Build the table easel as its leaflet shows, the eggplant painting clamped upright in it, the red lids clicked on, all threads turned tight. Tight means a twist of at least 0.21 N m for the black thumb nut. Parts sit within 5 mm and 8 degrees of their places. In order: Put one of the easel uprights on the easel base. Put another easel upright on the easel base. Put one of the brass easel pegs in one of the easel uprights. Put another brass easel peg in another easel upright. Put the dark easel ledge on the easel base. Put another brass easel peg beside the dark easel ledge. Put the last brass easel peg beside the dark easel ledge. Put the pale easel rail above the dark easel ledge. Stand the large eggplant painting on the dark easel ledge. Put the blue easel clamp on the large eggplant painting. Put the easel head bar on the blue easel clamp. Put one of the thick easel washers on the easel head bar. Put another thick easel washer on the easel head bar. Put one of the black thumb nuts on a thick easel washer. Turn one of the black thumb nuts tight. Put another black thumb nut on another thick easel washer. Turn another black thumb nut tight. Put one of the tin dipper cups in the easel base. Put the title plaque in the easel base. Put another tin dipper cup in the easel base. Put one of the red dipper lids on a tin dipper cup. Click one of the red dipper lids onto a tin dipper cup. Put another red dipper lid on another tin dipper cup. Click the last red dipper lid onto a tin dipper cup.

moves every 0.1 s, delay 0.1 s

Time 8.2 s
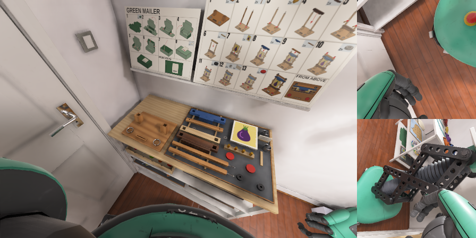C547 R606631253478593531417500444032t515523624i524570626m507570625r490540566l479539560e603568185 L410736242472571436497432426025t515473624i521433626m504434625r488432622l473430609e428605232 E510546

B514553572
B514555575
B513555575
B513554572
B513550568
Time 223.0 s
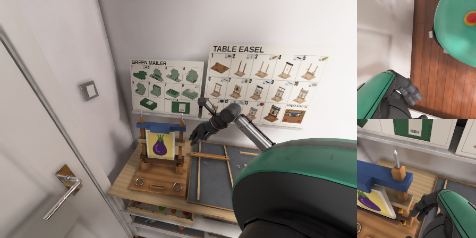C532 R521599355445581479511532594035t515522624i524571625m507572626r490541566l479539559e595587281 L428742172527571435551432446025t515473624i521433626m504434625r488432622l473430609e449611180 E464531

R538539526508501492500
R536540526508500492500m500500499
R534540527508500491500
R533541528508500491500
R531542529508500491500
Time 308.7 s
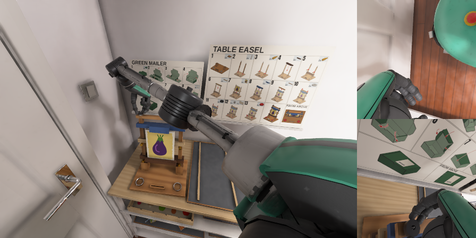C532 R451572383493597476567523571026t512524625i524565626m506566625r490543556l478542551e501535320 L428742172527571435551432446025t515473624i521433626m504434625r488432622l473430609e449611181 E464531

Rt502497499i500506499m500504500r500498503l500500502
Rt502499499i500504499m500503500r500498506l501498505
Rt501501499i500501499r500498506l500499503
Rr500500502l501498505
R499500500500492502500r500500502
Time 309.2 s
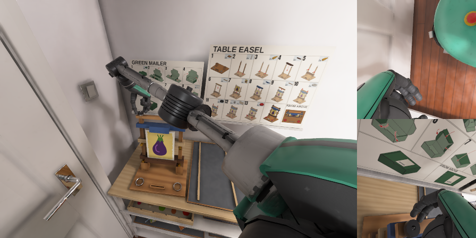C532 R451572383493597476567523571032t515523624i524570625m506570625r490540562l478540555e501535320 L428742172527571435551432446025t515473624i521433626m504434625r488432622l473430609e449611181 E464531

R499500500501480504500r500500502
R502500501501473505500r500499503l500500502
R502500501500468506500r500500502
R500500500500460508500r500500502e540515515
R499500500501453510500
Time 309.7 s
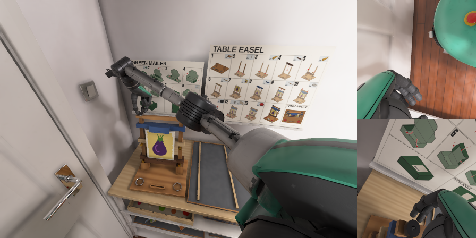C532 R451572383496597474527526593032t515523624i524570625m506570625r490540565l478539559e519544329 L428742172527571435551432446025t515473624i521433626m504434625r488432622l473430609e449611181 E464531

R500500500501449510500
R500500500501449510500
R500500500501449510500
R499500500500449510500
R499500500500449510500
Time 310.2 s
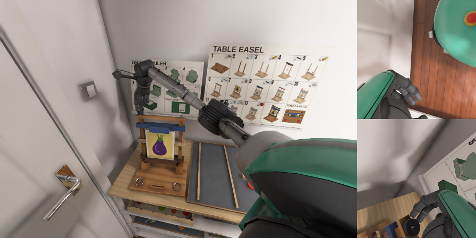C532 R452572383502597476436520574032t515523624i524570625m506570625r490540566l478539559e532550332 L428742172527571435551432446025t515473624i521433626m504434625r488432622l473430609e449611181 E464531

R499501500501451510500
R499500500501458509500
R500500500501463508500
R500499500501470506500
R500499500500483503500
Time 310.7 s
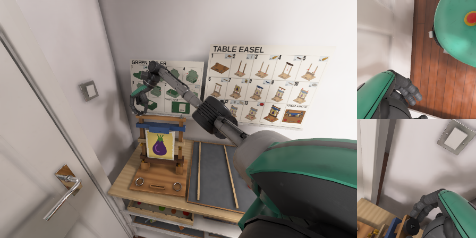C532 R451572383503598480400504505032t515523624i524570625m506570625r490540566l478539559e522544330 L428742172527571435551432446025t515473624i521433626m504434625r488432622l473430609e449611180 E464531

hold
hold
R501500500501500500500
hold
hold
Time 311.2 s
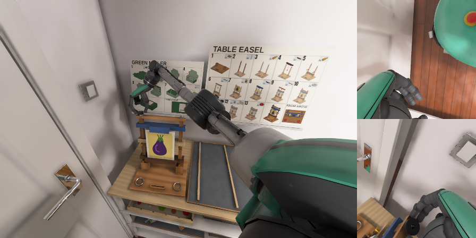C532 R451572383504598481400503496032t515523624i524570625m506570625r490540566l478539559e520542330 L428742172527571435551432446025t515473624i521433626m504434625r488432622l473430609e449611181 E464531

Rt500503500i499497500m500496500
R500500500t500504500i499496500m500495500
Ri500496500m500495500
Rt500499500i500498500m500495500
Rt501501500i500499500m500499500
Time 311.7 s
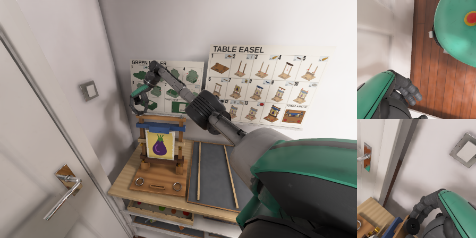C532 R451572383504598481400503496026t515526624i524567625m506565626r490540566l478539559e520542330 L428742172527571435551432446025t515473624i521433626m504434625r488432622l473430609e449611181 E464531

Rt501509498i499496499m500496498r500500499l501500499
Rt501516496i499494498m500495497r500500497l501500497
Rt501514497
R500499500500505499500t501514497i499494499m500494498r500500497l501500497
R500500500499519496500r500500497l501500498
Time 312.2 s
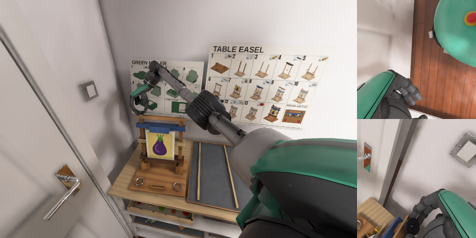C532 R451572383504598481400503497023t515527624i524566625m506564625r490540563l479539557e521543330 L428742172527571435551432446025t515473624i521433626m504434625r488432622l473430609e449611181 E464531

R500500500499532494500l500500498e529519507
R500500500499540492500r500500497l500500498
R500500500499546491500t502514496i499493498l500500498
R500500500499550491500t502516496i499492498m499492497r500501497l500501498
R500500500499551491500t503518495m499491497l500501498
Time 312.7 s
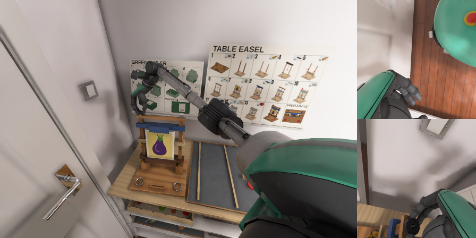C532 R452572383503597477421517560023t514527624i524566625m507564625r490540559l479540553e533550332 L428742172527571435551432446025t515473624i521433626m504434625r488432622l473430609e449611180 E464531

R500500500498552491500t503519494i499491497
R499500500498552490500r500501499l500501499
R499499500499551490500
R499499500499551490500e462480492
R500499500499547490500r499501499l500501499
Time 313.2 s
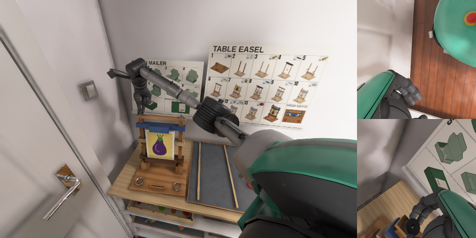C532 R452573383496596474506526596022t513527624i524564625m506564625r490541557l478541551e521545330 L428742172527571435551432446025t515473624i521433626m504434625r488432622l473430609e449611180 E464531

R500499500499539492500
R500499500499534493500
R500499500499528495500t506520494r500501500
R500498500499516497500
hold
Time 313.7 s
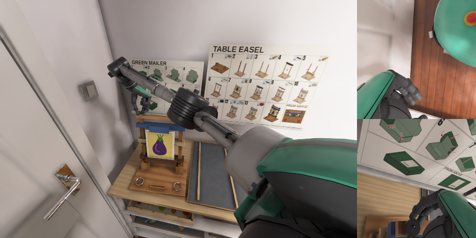C532 R452573383492597476565523572022t513527624i524564625m506564625r490542556l478542551e503536322 L428742172527571435551432446025t515473624i521433626m504434625r488432622l473430609e449611180 E464531

hold
Rt505518495i498493498m500492497
Rt502508498i499497499m500496498
Rt499500500i501500500m500501500
Rt500499500i501501500
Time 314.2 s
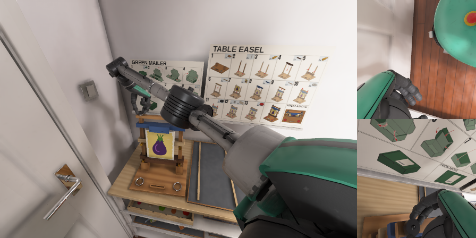C532 R452573383492597476567523571023t513526624i524565625m506564625r490543556l478542551e502535321 L428742172527571435551432446025t515473624i521433626m504434625r488432622l473430609e449611180 E464531

Rt501499500i500502500m500502500
Rt501499500i500503500m500502500
Rt501499500i500502500m500502500
hold
hold
R500500500500491502500m500502500r500498502l500499501
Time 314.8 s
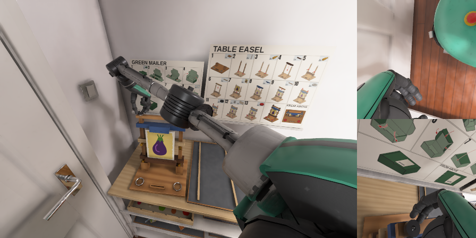C532 R452572383492597476567523571029t514524624i524568625m506567625r490543556l478542551e502535321 L428742172527571435551432446025t515473624i521433626m504434625r488432622l473430609e449611180 E464531

R500500500500478504500i499501500r500499504l501498505
R501501501500471505500t501500500l500498504
R501501501501465507500i500501500r500499506l501498504
R500500500501457509500l501498503
R500500499501452509500t500501500r500499504e540514512
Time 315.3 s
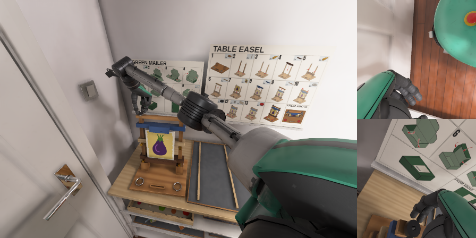C532 R451573383495597474523526594031t515523624i524569625m506569625r490541562l478539556e521545330 L428742172527571435551432446025t515473624i521433626m504434625r488432622l473430609e449611180 E464531

R499500500501450510500l500500502
R499500500500449510500r500500502
R500500500500449510500
R500500501501449510500l500501501
R499500501501449511500
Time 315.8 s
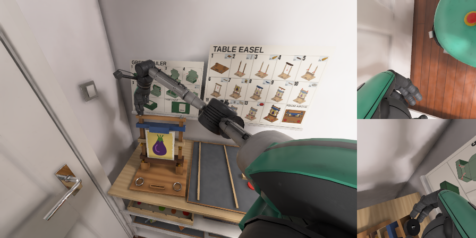C532 R452572383503597475434520572030t515524624i524569625m506569625r490540566l478539558e532550332 L428742172527571435551432446025t515473624i521433626m504434625r488432622l473430609e449611181 E464531

R499500500500452510500
R499500500501459508500
R500500500501464507500
R500500499501472506500
R500499499501485503500
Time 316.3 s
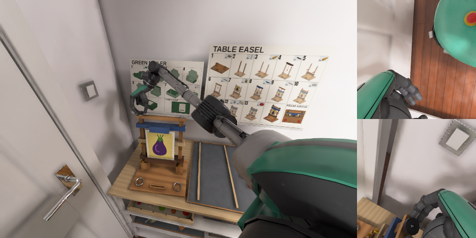C532 R451573383504598480400505504030t515524624i524569625m506569625r490540566l478539559e521543330 L428742172527571435551432446025t515473624i521433626m504434625r488432622l473430609e449611181 E464531

hold
hold
hold
Rt500505500i500496501m500495500
hold
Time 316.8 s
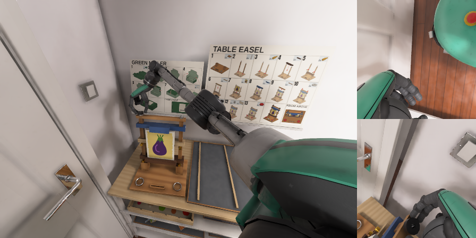C532 R451572383504598481400503496030t515524624i524569625m506569625r490540566l478539559e520542330 L428742172527571435551432446025t515473624i521433626m504434625r488432622l473430609e449611181 E464531

Rt500505500i499498500m500495500
Rt500501500i499498500m500499500
Rt501508498i499494498m500497498r500500499
Rt501515496i499490498m500493497r500500497l501500498
hold
R500500500t501515496i499491498r500500497l501501497
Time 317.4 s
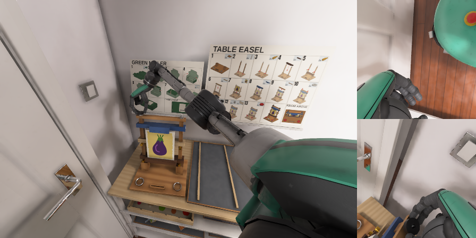C532 R451572383504598481400503496022t515528624i524566626m506564625r490540564l479539558e520542330 L428742172527571435551432446025t515473624i521433626m504434625r488432622l473430609e449611181 E464531

R500500500499507499500r500500497
R500501500499522496500t501516496m500494498r500500497l500500498
R501501500500533494500t502516495i498491497r500500497l500500498
R501501500499540492500m500494498r500500497l500500498e529514504
R500501500499546491500t504518495i498490497m500493497l500501498
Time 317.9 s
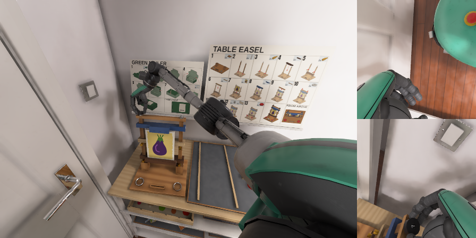C532 R452572383504597478408512538022t513528624i524566626m506564625r490540559l479540554e530549332 L428742172527571435551432446025t515473624i521433626m504434625r488432622l473430609e449611180 E464531

R500501500499550491500t504520494i498488497m500492497r500501498l500501498
R500500500499551491500l500501498
R499500501498551490500
R499500501498551490500t505520494r499501499l500501499
R499500500499552490500
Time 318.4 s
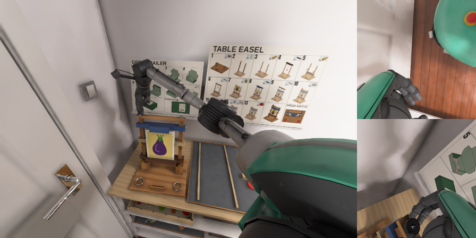C532 R452573383498596474480526595021t513528624i525565626m506564625r490541557l478542551e528547332 L428742172527571435551432446025t515473624i521433626m504434625r488432622l473430609e449611180 E464531

R500499500499552490500
R500499500499546491500r500502499
R500499500499538492500
R499499500499534493500
R500499500499526495500
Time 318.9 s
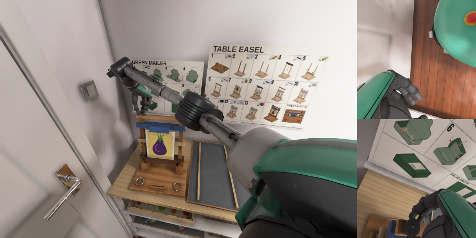C532 R452573383493597476558524578021t513528624i525565626m506564625r490543556l478542551e507539324 L428742172527571435551432446025t515473624i521433626m504434625r488432622l473430609e450611180 E464531

R500499500499513498500
Rt507521494
R500499501500501500500
hold
hold
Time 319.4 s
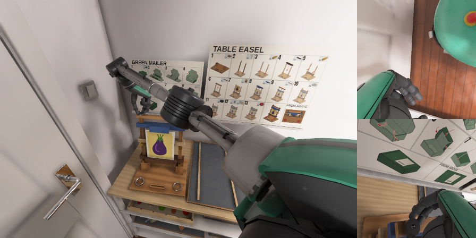C532 R452573383492597477567522570021t514528624i525565626m506564625r490543556l478542551e502536321 L428742172527571435551432446025t515473624i521433626m504434625r488432622l473430609e449611180 E464531

Rt504512497i498494498m500496498
Rt500501500i500499500m500499500
Rt500499500i500501500m500501500
Rt500499500i500502500m500502500
Rt501499500i500502500m500503500
Rt501499500i500503500m500503500
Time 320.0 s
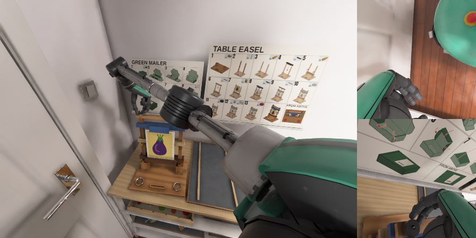C532 R452573383492597477567523570028t513525625i525567626m506566625r490543556l478542551e502536321 L428742172527571435551432446025t515473624i521433626m504434625r488432622l473430609e450611180 E464531

Rt501497500i500503500m500503500
Rt501497499i500503500
Rt500499500r500499501l500500501
Rt501501500m500501500r500498503l501498503
R500500500500494501500i499500500r500499503l501497504
R500500500500481503500r500499506l500499504e528513517
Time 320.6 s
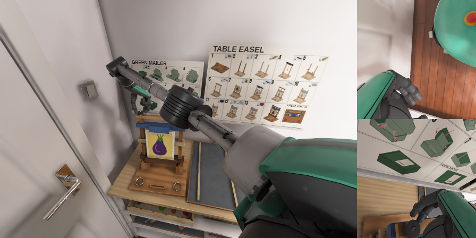C532 R452572383492597476565523573032t514523625i525571626m506569625r490541559l478540554e504537322 L428742172527571435551432446025t515473624i521433626m504434625r488432622l473430609e450611180 E464531

R500501500500471505500i499499500r500499505l500500502
R501501500500466507500r500500504l500500502
R500500500500459509500r500500502
R500500500501452509500t500501500r500500502l500500502
R500500500501449510500
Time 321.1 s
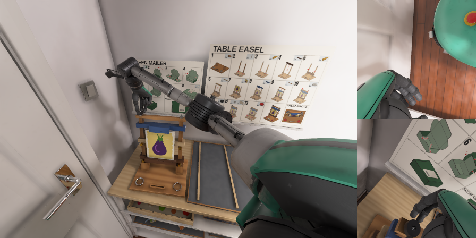C532 R451573383497596474499526597031t515523625i524570626m506569625r490541564l478540557e524546331 L428742172527571435551432446025t515473624i521433626m504434625r488432622l473430609e449611180 E464531

R500500500501449510500e530510506
R500500500501449510500r500500501l501500501
R499500500501449510500
R499500501500449511500
R499500501500451510500l500499501
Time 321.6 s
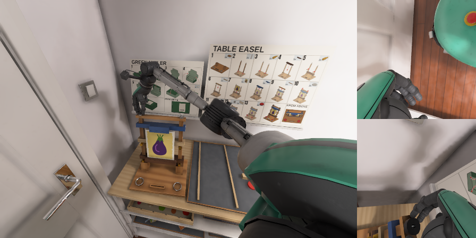C532 R452572383504597476417516554031t515524625i524570626m506569625r490541566l479540559e532549332 L428742172527571435551432446025t515473624i521433626m504434625r488432622l473430609e450611180 E464531

R499500500501457509500
R500499499501462508500
R500500500501470506500
R500499500501484503500
hold
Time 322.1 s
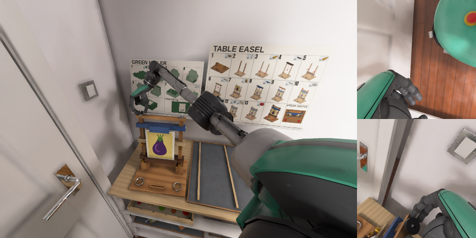C532 R451572383504598481400503497031t515524625i524570626m506569625r490541566l478539560e521542330 L428742172527571435551432446025t515473624i521433626m504434625r488432622l473430609e450611180 E464531

R501500500500499500500
hold
hold
Rt500505500i500494500m500496500
Ri500493500m500495500
Rt500505500i500498499m500495500
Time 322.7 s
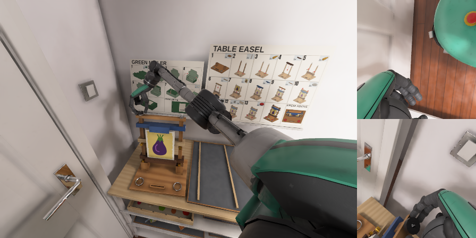C532 R452572383504598481400503496026t515526625i524568626m506567625r490541566l478539560e520542330 L428742172527571435551432446025t515473624i521433626m504434625r488432622l473430609e450611180 E464531

Rt500501500m500495500
Rm500495500
Rt500505499i500496499m500499499
Rt501513497i499492499m500496498r500500498l501500498
Rt502520494i499490498m500494496r500500497
